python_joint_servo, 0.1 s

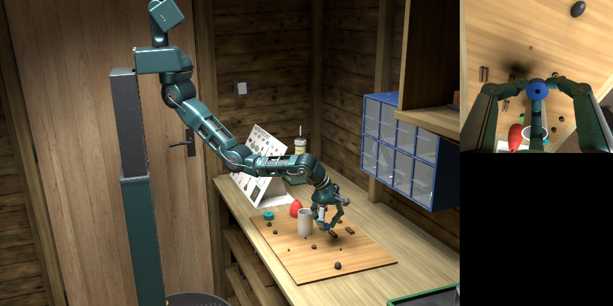R joints 43 42 59 24 -68 141, 527 -365 888, 1 0 -100, -99 12 -1, 34, tips 0 -23 152, 23 13 152, -23 13 152. Torso joints 700. Base. Camera -28 -1613 1627, 17 93 -32, 98 -20 -5
arm.servo_j([0.758, 0.728, 1.031, 0.425, -1.193, 2.464])
arm.gripper.move(0.034)
arm.move_thumb(0.000, -0.023, 0.152)
arm.move_index(0.023, 0.013, 0.152)
arm.move_middle(-0.023, 0.013, 0.152)
torso.move(0.700)
base.move(0.000, 0.000, 0.000)

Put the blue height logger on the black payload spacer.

arm.servo_j([0.680, 0.731, 1.175, 0.401, -1.324, 2.534])
arm.gripper.move(0.019)
arm.move_thumb(0.000, -0.013, 0.148)
arm.move_index(0.010, 0.006, 0.146)
arm.move_middle(-0.010, 0.006, 0.146)
